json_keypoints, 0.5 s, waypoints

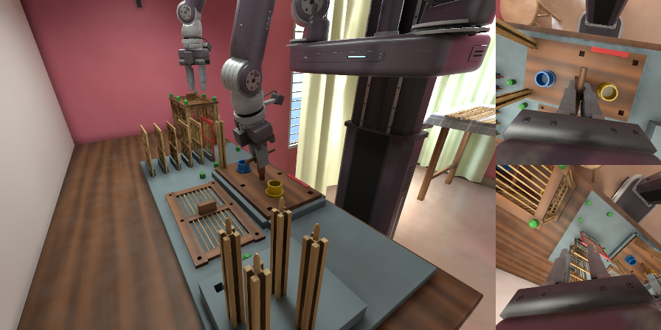R 370 -412 1046, 0 0 -100, -71 70 0, 34. L 353 -21 895, -31 -18 -93, -2 98 -18, 15. Base. Camera 650 434 1137, -45 -79 -43, -86 51 -3
{"right": {"points": [369.6, -412.0, 1166.4, 389.2, -430.7, 1046.4, 350.6, -392.6, 1046.4]}, "left": {"points": [390.2, 1.0, 1007.0, 352.8, -3.2, 891.7, 353.4, -37.9, 898.2]}, "base": [0.0, 0.0, 0.000]}

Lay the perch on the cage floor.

{"right": {"points": [370.4, -412.0, 1166.1, 389.9, -430.7, 1046.1, 351.3, -392.7, 1046.1]}, "left": {"points": [362.0, -27.9, 1007.2, 341.4, -21.6, 888.7, 341.2, -41.6, 889.3]}, "base": [0.9, -0.7, 0.000]}
